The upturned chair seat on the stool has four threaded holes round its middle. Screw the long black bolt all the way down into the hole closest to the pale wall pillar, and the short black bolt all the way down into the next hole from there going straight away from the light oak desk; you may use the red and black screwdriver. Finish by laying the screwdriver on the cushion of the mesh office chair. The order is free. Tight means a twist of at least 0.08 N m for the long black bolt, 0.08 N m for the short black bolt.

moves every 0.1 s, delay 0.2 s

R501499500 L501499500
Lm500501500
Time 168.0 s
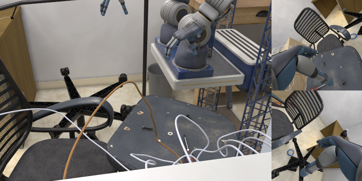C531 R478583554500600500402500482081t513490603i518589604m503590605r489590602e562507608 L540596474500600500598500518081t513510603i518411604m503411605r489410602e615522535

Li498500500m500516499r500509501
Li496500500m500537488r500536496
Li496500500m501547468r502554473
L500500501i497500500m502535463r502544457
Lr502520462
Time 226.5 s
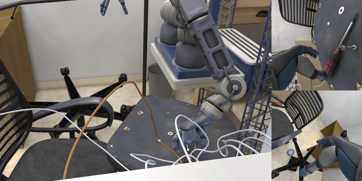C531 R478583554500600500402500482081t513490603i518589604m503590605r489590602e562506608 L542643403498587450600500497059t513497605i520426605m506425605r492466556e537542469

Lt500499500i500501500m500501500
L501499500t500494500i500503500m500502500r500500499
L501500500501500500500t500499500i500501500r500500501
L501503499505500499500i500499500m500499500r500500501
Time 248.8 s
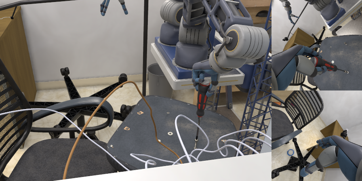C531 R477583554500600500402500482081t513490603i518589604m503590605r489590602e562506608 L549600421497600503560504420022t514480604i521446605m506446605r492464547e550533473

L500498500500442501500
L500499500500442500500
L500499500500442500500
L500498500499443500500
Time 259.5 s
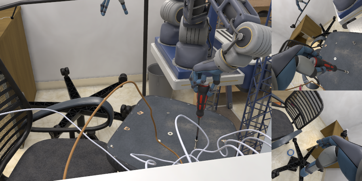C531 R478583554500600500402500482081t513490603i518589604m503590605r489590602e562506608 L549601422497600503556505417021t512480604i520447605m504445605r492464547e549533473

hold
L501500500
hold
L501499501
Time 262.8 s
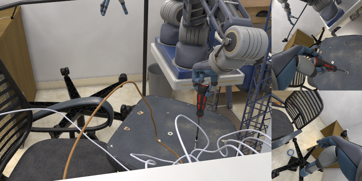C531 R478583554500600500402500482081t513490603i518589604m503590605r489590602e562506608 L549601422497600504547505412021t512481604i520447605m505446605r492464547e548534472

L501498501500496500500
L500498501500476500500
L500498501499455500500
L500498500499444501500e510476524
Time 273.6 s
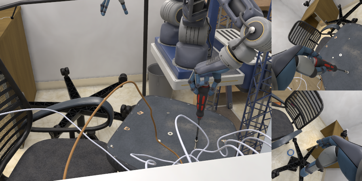C531 R478583554500600500402500482081t513490603i518589604m503590605r489590602e562506608 L549601422496600501584504446021t513480604i519447605m505446605r492464547e550529477

L501500500500533500500
L500500500500512500500
hold
hold
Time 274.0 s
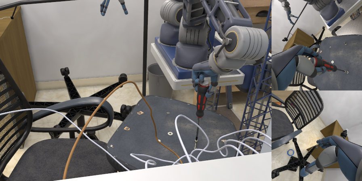C531 R478583554500600500402500482081t513490603i518589604m503590605r489590602e562506608 L550601421497600503547504412021t512480604i519447605m505445605r492464547e548535472

L501499501500499500500
L501498501500495500500
L500498501500476500500
L500498500500454500500
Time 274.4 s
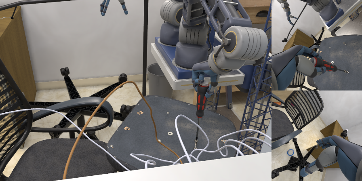C531 R478583554500600500402500482081t513490603i518589604m503590605r489590602e562506608 L549601422497600503549504413021t512480604i519447605m505445605r492464547e548534472

L500498500500444501500
L500498500499442501500
L500498500500442500500
L500498500500442500500e502472540
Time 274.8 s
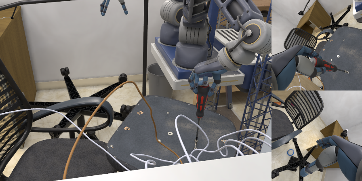C531 R478583554500600500402500482081t513490603i518589604m503590605r489590602e562506608 L549601421495600500596504471021t512480604i519447605m505445605r492464547e550526481

L500498500500443500500
L501498500499443500500
L501499500499442500500t502478494i499508498
L502499500500446500500
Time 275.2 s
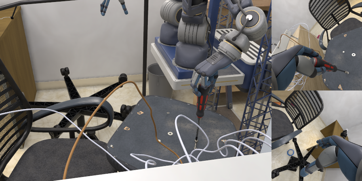C531 R478583554500600500402500482081t513490603i518589604m503590605r489590602e562506608 L549601421497600496584505555021t511480604i519447605m505445605r492464547e550514499

L502500500500466500500
L501501500499492500500
L501501500500523499500
L500500500500547499500
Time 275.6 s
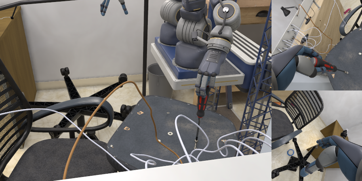C531 R478583554500600500402500482081t513490603i518589604m503590605r489590602e562506608 L549601421498600495547505588021t512480604i520447605m505445605r492464547e549510510

L501500500500557500500
L501500501500559500500
L502501502500559500500t503478493
L502501502500559501500
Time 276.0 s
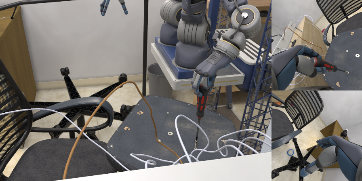C531 R478583554500600500402500482081t513490603i518589604m503590605r489590602e562506608 L549601421497600497595504531021t512480604i520447605m505445605r492464547e550517494

L502500501501559501500
L502500501501559500500
L502501501500559500500
L502500500500554500500
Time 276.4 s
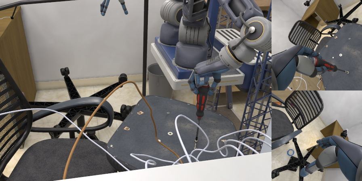C531 R478583554500600500402500482081t513490603i518589604m503590605r489590602e562506608 L549601422496600501585504447021t513480604i520447605m505446605r492464547e550529477

L501499500500534500500
L500498501500508500500e502502498
L500498501500478500500
L500498500500454500500
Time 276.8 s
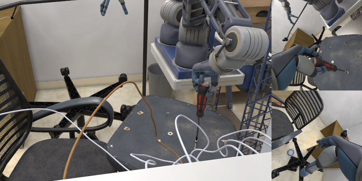C531 R478583554500600500402500482081t513490603i518589604m503590605r489590602e562506608 L549601422497600503549504413021t513480604i520447605m505446605r492464547e548534472

L500498500500444500500
L500498500500442501500
L501499500499442501500
L501499500500442500500
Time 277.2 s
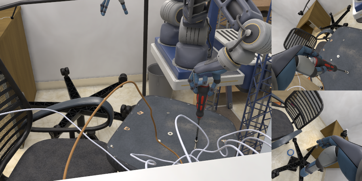C531 R477583554500600500402500482081t513490603i518589604m503590605r489590602e562507608 L549601421495600500596505471021t513480604i520447605m505446605r492464547e551526481

L500498500500442500500t500478493i498508497
L500498500500442500500
L501499500500442500500
L502499500499447500500
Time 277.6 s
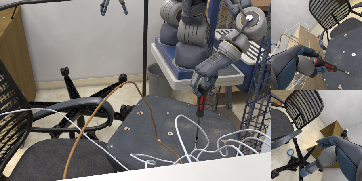C531 R478583554500600500402500482081t513490603i518589604m503590605r489590602e562507608 L549601421496600497583505555021t513480604i519447605m505445605r492464547e549515499

L502500500499467500500
L501500500500492499500
L501500499500522499500
L500501500500546499500e504511466
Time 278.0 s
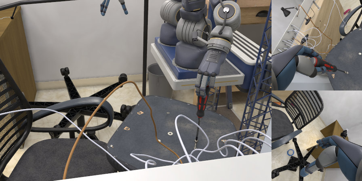C531 R478583554500600500402500482081t513490603i518589604m503590605r489590602e562506608 L549601421498600495547505588021t512480604i519447605m505445605r492464547e549511510

L501500501500557500500
L501500502500559501500
L502500501500559501500
L502500501500559500500
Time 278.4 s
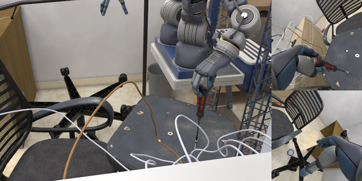C531 R478583554500600500402500482081t513490603i518589604m503590605r489590602e562506608 L549601421496600497595504532021t512480604i519447605m505445605r492464547e550517494

L502501501500559500500
L502500501500559500500
L502500501501558500500
L501500501501554500500
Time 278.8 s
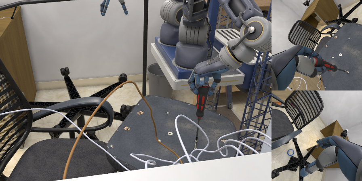C531 R478583554500600500402500482081t513490603i518589604m503590605r489590602e562506608 L549601421496600501585504447021t512480604i519447605m505445605r492464547e550529477

L501500500500534500500
L501500500500512500500
hold
hold
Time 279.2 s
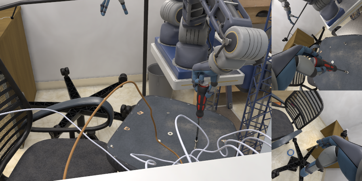C531 R478583554500600500402500482081t513490603i518589604m503590605r489590602e562506608 L549601422497600503547504412021t512480604i519447605m505445605r492464547e548535472

L500499501
L500498501500496500500
L500498501500476500500
L500498500499454501500
L501498500499444501500
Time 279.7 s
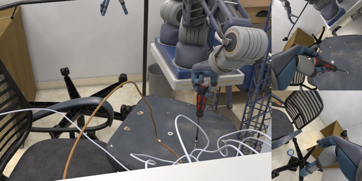C531 R477583554500600500402500482081t513490603i518589604m503590605r489590602e562506608 L549601422497600503559504420021t512480604i519447605m505445605r492464547e549533473

L500498500500442500500e507474529
L500498500500442500500
L500498500500442501500
L500498500500442501500
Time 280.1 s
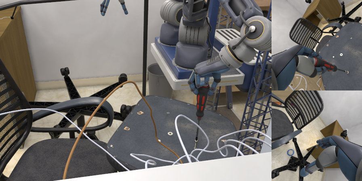C531 R478583554500600500402500482081t513490603i518589604m503590605r489590602e562506608 L549601421496600499600504493021t512480604i519447605m505445605r492464547e551523485

L501499500500443500500
L501499500500443500500
L502499500500446500500
L502500500499466499500
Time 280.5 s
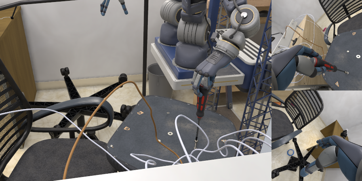C531 R478583554500600500402500482081t513490603i518589604m503590605r489590602e562506608 L549601421497600496570505571021t512480604i519447605m505445605r492464547e549513504

L501500500499492499500
L501500500500523499500
L500500500500546500500
L501500500500557500500
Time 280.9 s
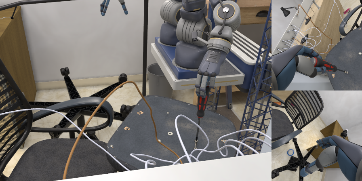C531 R478583554500600500402500482081t513490603i518589604m503590605r489590602e562506608 L549601421498600496558505581021t512480604i519447605m505445605r492464547e549511507

L501500501500559500500
L502500502500559500500
L502500501500558501500
L502500501501558501500
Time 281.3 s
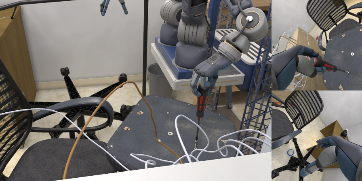C531 R478583554500600500402500482081t513490603i518589604m503590605r489590602e562506608 L549601421496600498600504509021t512480604i519447605m505445605r492464547e550520489

L501500501501558500500e501526468
L501500501500558500500
L502500501500554500500
L501499500500533500500
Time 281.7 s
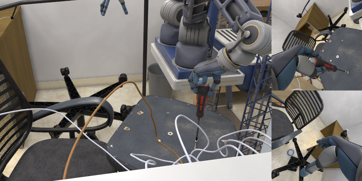C531 R478583554500600500402500482081t513490603i518589604m503590605r489590602e562506608 L549601422496600502571504430021t512480604i519447605m505445605r492464547e550532475

L500498500500508500500
L500498501500478500500
L500498501500454500500
L500498500500443500500
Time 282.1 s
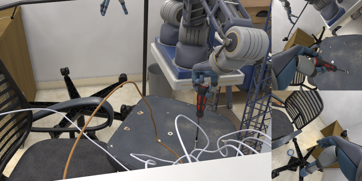C531 R478583554500600500402500482081t513490603i518589604m503590605r489590602e562506608 L549601422497600503559504419021t512480604i519447605m505445605r492464547e549533473

L500498500499442500500
L500498500499442501500
L500498500500442501500
L500499500500442500500
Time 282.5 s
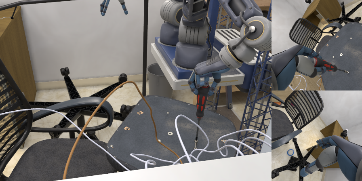C531 R478583554500600500402500482081t513490603i518589604m503590605r489590602e562506608 L549601421495600499600505493021t512480604i519447605m505445605r492464547e550523485

L501499500500442500500e501475546
L501498500500443500500
L502498500500447500500
L502500500499466500500
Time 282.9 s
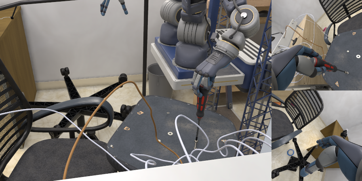C531 R478583554500600500402500482081t513490603i518589604m503590605r489590602e562506608 L549601421497600496570505572021t512480604i519447605m505445605r492464547e549512504

L501501500499492499500
L500501500500523499500
L500500500500546500500
L502500500500556500500t503478493
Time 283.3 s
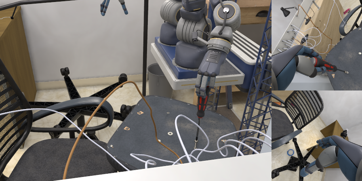C531 R478583554500600500402500482081t513490603i518589604m503590605r489590602e562506608 L549601421498600496558505581021t512480604i519447605m505445605r492464547e549511507

L501500501500559500500
L501500502500559500500
L502500501500559501500
L502500501500558501500
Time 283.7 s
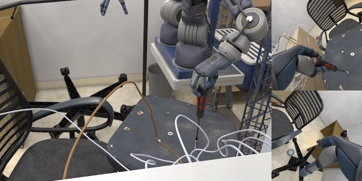C531 R478583554500600500402500482081t513490603i518589604m503590605r489590602e562506608 L549601421496600498599504510021t514480604i519447605m505446605r492464547e550520489

L502500501501558500500
L502500501500558500500t500478493
L501500501500554500500
L501500500500533500500
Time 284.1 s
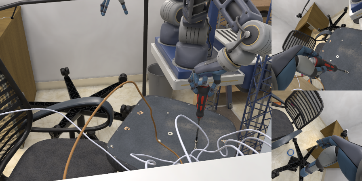C531 R478583554500600500402500482081t513490603i518589604m503590605r489590602e562506608 L549601422496600502571504430021t514480604i519447605m505446605r492464547e549532474

L500500500500512500500
hold
L500500501
hold
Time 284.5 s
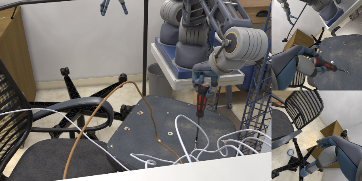C531 R478583554500600500402500482081t513490603i518589604m503590605r489590602e562506608 L549601422497600503546504412021t514480604i519447605m505446605r492464547e547535472

L501499500
L501498500500496500500
L500498501500475500500t499479493
L500498501500454500500e512482516
L500498501500444500500
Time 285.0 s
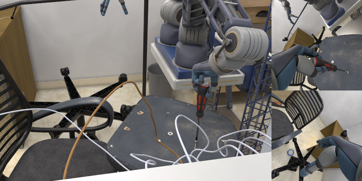C531 R477583554500600500402500482081t513490603i518589604m503590605r489590602e562506608 L549601421497600503560504420021t513480604i519447605m505445605r492464547e548533473

L500498500500442501500
L500498500500442501500
L501498500500442500500
L501498500500442500500
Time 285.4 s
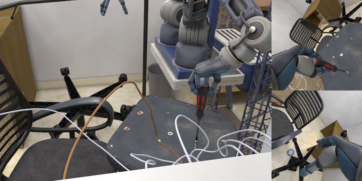C531 R478583554500600500402500482081t513490603i518589604m503590605r489590602e562506608 L549601421495600499600505493022t512480604i519447605m505445605r492464547e551523485

L501498500499443500500
L501499500499443500500
L501499500500446500500
L501500500500466500500
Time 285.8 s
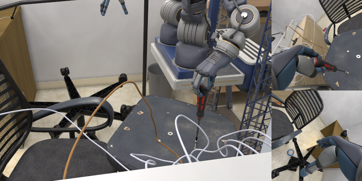C531 R478583554500600500402500482081t513490603i518589604m503590605r489590602e562506608 L549601421497600496570505572022t512480604i519447605m505445605r492464547e549513504

L501501499500492499500
L501501499500523499500
L500500501500547499500t502478494i499507498
L501500501500557500500
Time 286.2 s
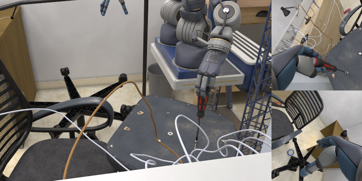C531 R478583554500600500402500482081t513490603i518589604m503590605r489590602e562506608 L549601421498600496558505582021t512480604i519447605m505445605r492464547e549512507

L502500501500559500500
L502500501500559501500
L502500502500559501500
L502500502500559500500
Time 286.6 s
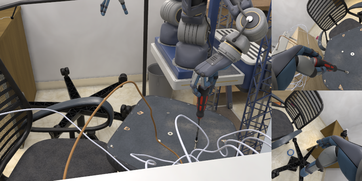C531 R478583554500600500402500482081t513490603i518589604m503590605r489590602e562506608 L549601421496600498599504510022t512480604i520447605m505445605r492464547e550521488

L501500501500559500500
L501500500501558500500
L502500500501553500500e495520480
L501499500500533500500
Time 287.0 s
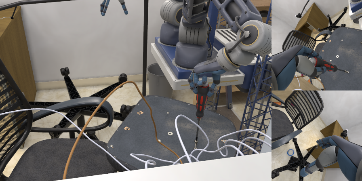C531 R478583554500600500402500482081t513490603i518589604m503590605r489590602e562506608 L549601422496600502571504429022t512480604i520447605m505445605r492464547e549532474

L501498501500508500500
L500498501500478500500
L500498500500454500500
L500498500500443500500
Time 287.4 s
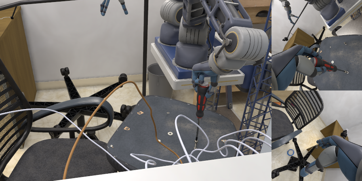C531 R478583554500600500402500482081t513490603i518589604m503590605r489590602e562506608 L549601422497600503559504420022t512480604i520447605m505445605r492464547e549533473

L500498501499442501500
L500498500499442501500
L501498500500442500500
L501499500500442500500
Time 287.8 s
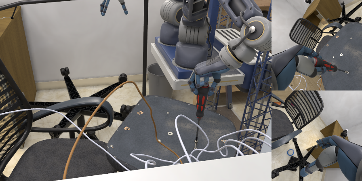C531 R478583554500600500402500482081t513490603i518589604m503590605r489590602e562506608 L549601421495600499600505493022t512480604i520447605m505445605r492464547e550523485

L501499500500443500500
L501499500500443500500e502480546
L501499500499446500500
L501499500499466500500
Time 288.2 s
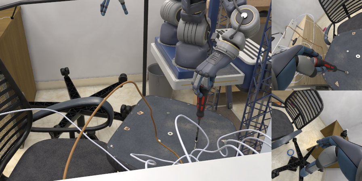C531 R478583554500600500402500482081t513490603i518589604m503590605r489590602e562506608 L549601421497600496570505571022t512480604i520447605m505445605r492464547e549513504

L501500500500492500500
L501501499500523499500
L500500500500547499500
L501500501500557500500
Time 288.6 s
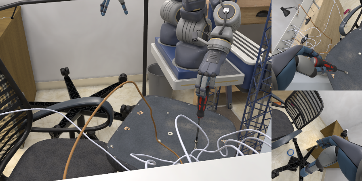C531 R478583554500600500402500482081t513490603i518589604m503590605r489590602e562506608 L549602421498600496558505582021t512480604i520447605m505445605r492464547e549512507

L501500501500559500500
L502500501500559500500
L502500501500559501500
L502500501500558501500
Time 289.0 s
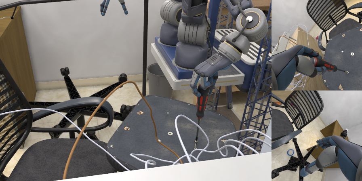C531 R478583554500600500402500482081t513490603i518589604m503590605r489590602e562506608 L549601421496600498599504509022t512480604i520447605m505445605r492464547e550521489

L501501501500558500500
L501500501501558500500
L502500501501554500500
L501500501500533500500
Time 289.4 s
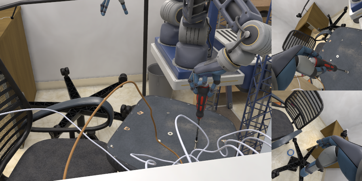C531 R478583554500600500402500482081t513490603i518589604m503590605r489590602e562506608 L549602422496600502571504430022t512480604i520447605m505445605r492464547e549532474

L500500500500512500500
hold
hold
L501499501
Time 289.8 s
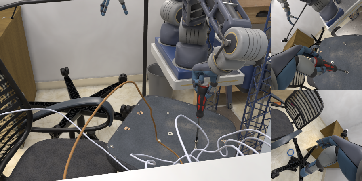C531 R478583554500600500402500482081t513490603i518589604m503590605r489590602e562506608 L549602421497600504547505412021t512480604i520447605m505445605r492464547e547535472

L501498501500496500500
L500498501500476500500
L500498501499454500500e511481516
L500498501499443500500
L500498500500442501500
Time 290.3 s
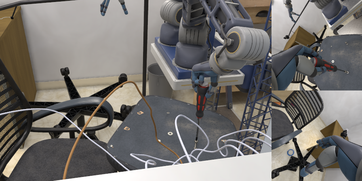C531 R477583554500600500402500482081t513490603i518589604m503590605r489590602e562506608 L549602422497600503567504426022t512480604i520447605m505445605r492464547e549531475

L500498500500442501500
L501498500500442500500
L500498500500442500500
L501499499500443500500
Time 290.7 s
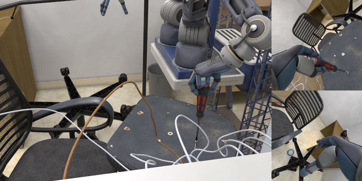C531 R478583554500600500402500482081t513490603i518589604m503590605r489590602e562506608 L549601421495600499600505504022t512480604i520447605m505445605r492464547e550520489

L501499500499443500500
L501499500499446500500
L502499500500466500500
L501500500500492500500
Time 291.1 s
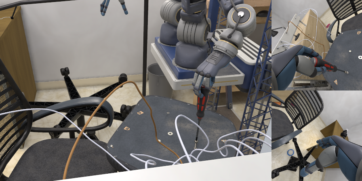C531 R478583554500600500402500482081t513490603i518589604m503590605r489590602e562506608 L549601421498600496562505578022t512480604i520447605m505445605r492464547e548511508

L500501500500523499500
L500500500499547499500
L502500500499557500500
L501500501500559500500e505522453
